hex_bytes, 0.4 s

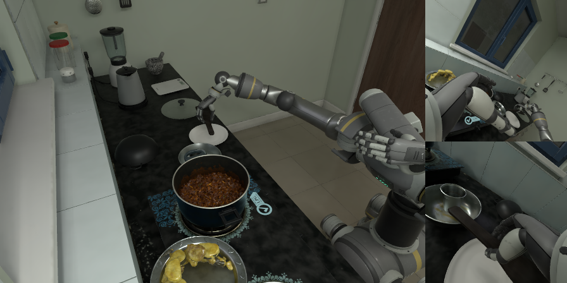R -49 740 1184, 6 98 -16, -94 0 -33, 25, tips 14 20 104, 18 57 105, 3 59 105, -11 60 102, -23 56 92. L 392 426 596, -26 19 94, 96 10 25, 81, tips 13 10 103, 18 -89 104, 3 -89 105, -11 -90 102, -24 -88 86. Camera 877, -2 59 81, 100 3 0

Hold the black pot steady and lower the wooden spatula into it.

BB593F57C7C67FF950E03800800800800800800800800800800800800800800800800800800800800800000800800800800800800800800800800800800800800800
